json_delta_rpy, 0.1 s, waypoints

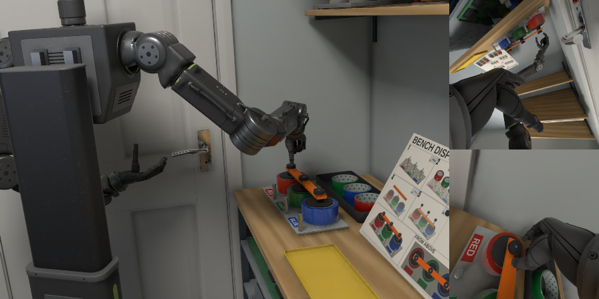R 484 -466 120, 0 0 -100, 99 12 0, 27, tips 12 12 105, 13 66 105, 5 36 62, -8 34 55, -18 32 50. L 252 -72 204, 28 -39 88, -1 91 41, 81, tips 13 10 103, 18 -89 104, 3 -90 105, -11 -90 102, -24 -88 86. Base. Camera -1088 -735 607, 92 29 -27, 28 -96 -7

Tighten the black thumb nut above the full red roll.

{"right": {"position": {"x": 4.2, "y": 3.2, "z": -5.5}, "rotation": {"roll": -0.1, "pitch": 0.0, "yaw": -0.3}, "grip": 0.31, "thumb": {"thumb_x": 0.0, "thumb_y": 2.0, "thumb_z": 0.0}, "index": {"index_x": 0.0, "index_y": -2.0, "index_z": 0.0}, "middle": {"middle_x": 0.0, "middle_y": 0.1, "middle_z": -0.9}, "ring": {"ring_x": 0.0, "ring_y": -0.4, "ring_z": -0.3}, "little": {"little_x": 0.4, "little_y": 0.0, "little_z": -0.8}}, "left": {"position": {"x": -0.7, "y": -0.1, "z": 0.2}, "rotation": {"roll": 0.2, "pitch": 0.3, "yaw": 0.0}, "thumb": {"thumb_x": 0.0, "thumb_y": -0.1, "thumb_z": 0.0}}, "base": {"forward": -0.1, "left": -0.1, "turn_left": -0.1}}
